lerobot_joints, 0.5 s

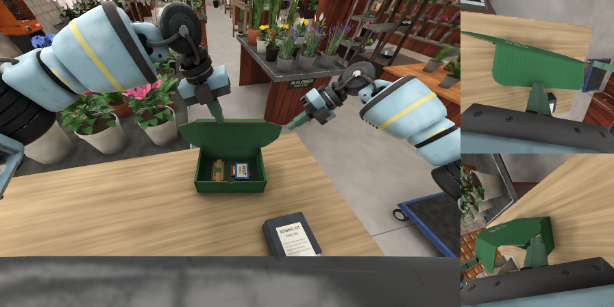R joints 95 42 -62 73 -72 82 -153, 592 -215 198, 0 64 -77, 0 -77 -64, 0. L joints 119 23 -81 87 -78 85 -114, 522 30 284, 1 -30 -95, 1 -95 30, 0. Torso joints 441. Base. Head 0 50. Camera 169 1 549, 65 0 -76, 0 -100 0
{"right_j1.pos": 95.0, "right_j2.pos": 42.2, "right_j3.pos": -62.3, "right_j4.pos": 73.2, "right_j5.pos": -72.0, "right_j6.pos": 82.3, "right_j7.pos": -152.7, "right_grip.pos": 0, "left_j1.pos": 119.0, "left_j2.pos": 22.6, "left_j3.pos": -81.0, "left_j4.pos": 86.8, "left_j5.pos": -77.9, "left_j6.pos": 85.4, "left_j7.pos": -113.7, "left_grip.pos": 0, "t1.pos": 440.7, "forward.pos": 0.0, "left.pos": 0.0, "turn_left.pos": 0.0, "pan.pos": 0.1, "tilt.pos": 49.9}

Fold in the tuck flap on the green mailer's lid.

{"right_j1.pos": 95.2, "right_j2.pos": 42.2, "right_j3.pos": -62.3, "right_j4.pos": 73.3, "right_j5.pos": -72.0, "right_j6.pos": 82.4, "right_j7.pos": -152.6, "right_grip.pos": 0, "left_j1.pos": 117.4, "left_j2.pos": 25.2, "left_j3.pos": -81.2, "left_j4.pos": 94.3, "left_j5.pos": -79.2, "left_j6.pos": 83.7, "left_j7.pos": -109.1, "left_grip.pos": 0, "t1.pos": 440.6, "forward.pos": 0.3, "left.pos": 0.0, "turn_left.pos": 0.0, "pan.pos": 0.1, "tilt.pos": 49.9}
